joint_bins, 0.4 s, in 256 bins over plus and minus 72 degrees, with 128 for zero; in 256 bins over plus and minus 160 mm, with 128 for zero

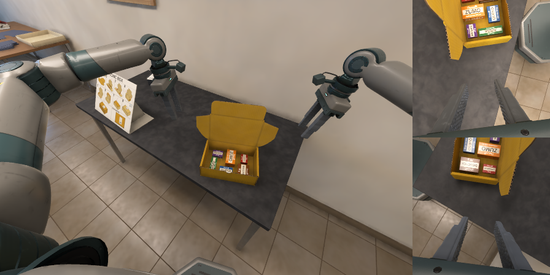R joints 83 40 -73 88 91 -95 -45, 671 -226 274, -1 17 -98, 100 6 0, 50. L joints 92 50 -86 94 98 -87 -42, 641 290 274, 1 -17 -98, -100 -6 0, 50. Torso joints 758. Base. Head 15 46. Camera 135 21 704, 67 18 -72, 26 -97 0

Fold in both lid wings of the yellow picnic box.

125 120 129 115 129 132 122 87 118 126 134 113 138 139 114 86 128 128 128 128 128 128
